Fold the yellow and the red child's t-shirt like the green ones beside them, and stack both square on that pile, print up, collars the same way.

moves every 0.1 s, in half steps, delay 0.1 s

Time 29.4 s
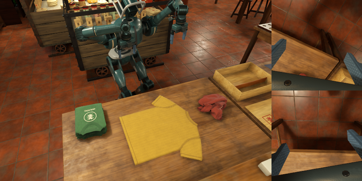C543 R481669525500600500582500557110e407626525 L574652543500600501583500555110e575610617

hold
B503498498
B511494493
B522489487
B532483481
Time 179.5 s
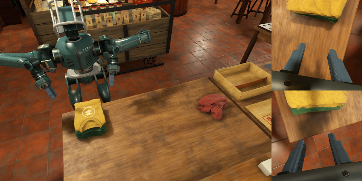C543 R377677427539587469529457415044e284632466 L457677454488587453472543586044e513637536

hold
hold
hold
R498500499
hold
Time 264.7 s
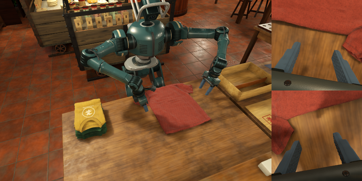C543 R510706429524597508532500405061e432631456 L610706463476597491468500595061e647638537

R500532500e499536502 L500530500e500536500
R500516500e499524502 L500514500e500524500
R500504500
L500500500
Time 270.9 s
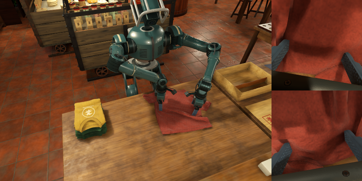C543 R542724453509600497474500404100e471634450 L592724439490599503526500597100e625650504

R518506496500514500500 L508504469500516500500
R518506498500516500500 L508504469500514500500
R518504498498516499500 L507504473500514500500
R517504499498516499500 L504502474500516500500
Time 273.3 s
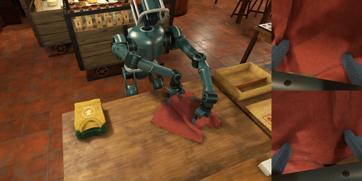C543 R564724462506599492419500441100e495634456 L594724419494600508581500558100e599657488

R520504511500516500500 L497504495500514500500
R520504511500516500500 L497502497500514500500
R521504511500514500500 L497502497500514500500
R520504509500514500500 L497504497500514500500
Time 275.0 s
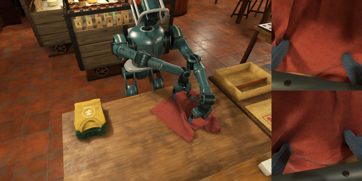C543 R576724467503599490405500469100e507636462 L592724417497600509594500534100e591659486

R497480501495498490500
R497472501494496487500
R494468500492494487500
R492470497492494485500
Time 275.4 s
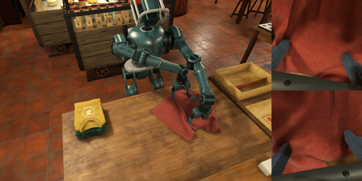C543 R575719467511598486406506466100e503630461 L592724417497600509594500534100e591659486

R491472497491496484500
R491476497492494485500
R489480494494486492500
R486484491496476499500e475486494
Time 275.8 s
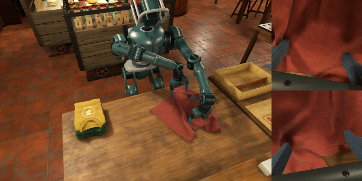C543 R573713467523596481409514461100e496624460 L592724417497600509594500534100e591659486

R483486488499468504500e472492490
R480488483500466506500
R478488478499464508500
R475488475499464508500
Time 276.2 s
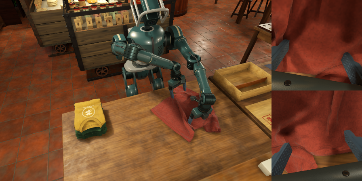C543 R569710464524596486420511440100e489624457 L592724417497600509594500534100e591659486

R472488470501464509500
R470488465501464509500
R465490459499462508500
R462490456500462506500
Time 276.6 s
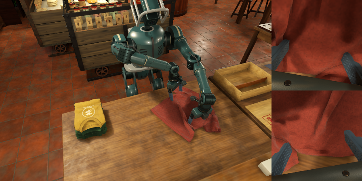C543 R563707457521597492439507421100e481626454 L592724417497600509594500534100e591659486

R462492451500464506500
R459492446499464508500
R455494445501464509500
R453492440499462508500
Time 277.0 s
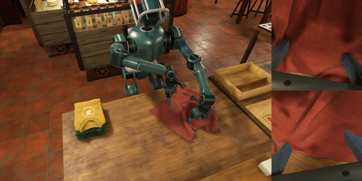C543 R555706446518598497462504407100e472630451 L592724417497600509594500534100e591659486

R450494437499462508500
R450496435499464508500
R452498435499466508500
R455498439500468506500
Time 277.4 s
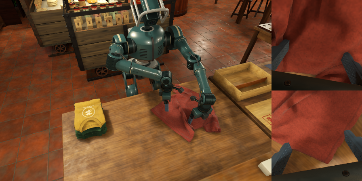C543 R543704431511599501492502400100e466634450 L592724417497600509594500534100e591659486

R462500449500474506500
R472500463499482504500e494500500
R485500480499490502500
hold
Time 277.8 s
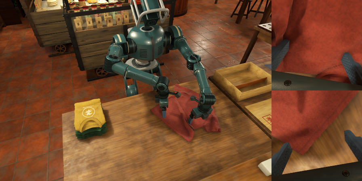C543 R536704422508600503506502400100e464635449 L592724417497600509594500534100e591659486

hold
hold
hold
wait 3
R511504493501494498500
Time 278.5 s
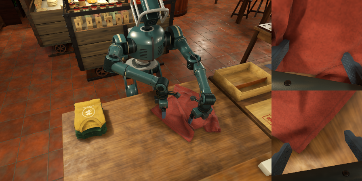C543 R536704422508600503506502400100e464635449 L592724417497600509594500534100e591659486

R520508485502486494500
R528512480503480492500
R534514475504474489500
R538518475504470487500
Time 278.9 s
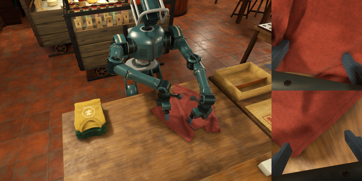C543 R542706418513599506521504402100e469639449 L592724417497600509594500534100e591659486

R537520472503468486500
R534520475503468486500
R530522480504468487500
R525522483504468487500
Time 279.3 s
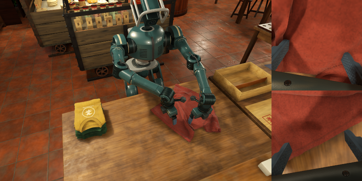C543 R550711413521597515547503412100e477647449 L592724417497600509594500534100e591659486

R520524485503468486500
R511524491503470486500
R506524496502474488500
R501526498502484494500
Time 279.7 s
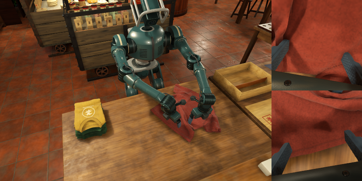C543 R552716411526594521563500422100e483654450 L592724417497600509594500534100e591659486

R501526498
R501526498
R500526500
R500522500
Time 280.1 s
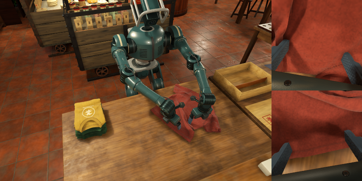C543 R552722411526594522565500424100e485658450 L592724417497600509594500534100e591659486

R500516500
hold
R501502498
hold
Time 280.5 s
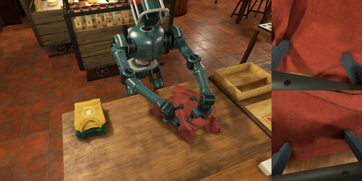C543 R553723411526594522565500424100e485659450 L592724417497600509594500534100e591659486

hold
R500504500
R500506500
hold
hold
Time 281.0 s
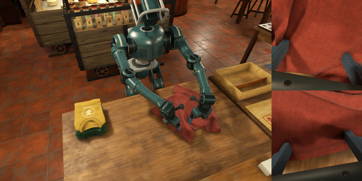C543 R553723411526594522564500424100e485659450 L592724417497600509594500534100e591659486

R500506500
R500508500
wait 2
R496508501500502500500
R491508501500504500500
R484508503501506503500
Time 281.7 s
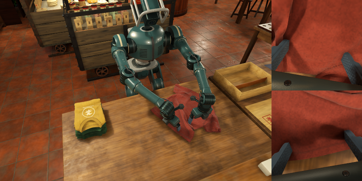C543 R552723411527594521563499422100e483659450 L592724417497600509594500534100e591659486

R480506504501508503500
R478506503500510500500
R477506505500510500500
R477506505501510503500
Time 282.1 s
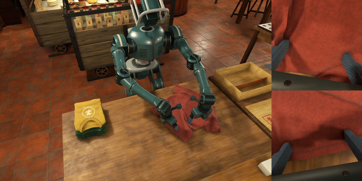C543 R548723412528594519558499419100e476657448 L592724417497600509594500534100e591659486

R477506507501510503500
R477504507500510500500
R475504506500508500500
R477506507501510503500
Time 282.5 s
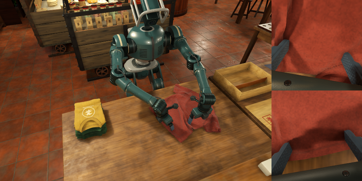C543 R543723413530594517553499415100e468656448 L592724417497600509594500534100e591659486

R477506507501510503500
R477504507500510500500
R477504507500510500500
R478506509502510501500e472486501
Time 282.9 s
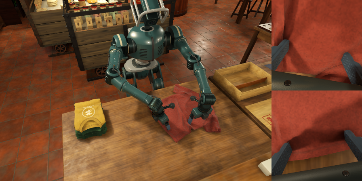C543 R538723415531594515545499411100e461655447 L592724417497600509594500534100e591659486

R480506510502510501500e474486502
R477506511499510502500e472492501
R477506511499510502500
R477504511502510501500
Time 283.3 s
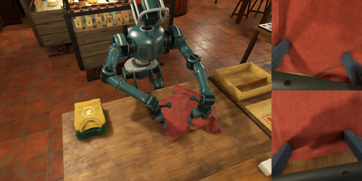C543 R534723417532594513538499408100e455653448 L592724417497600509594500534100e591659486

R478506509502508501500
R480506510500508500500
R482506511499508502500
R484506509501508503500
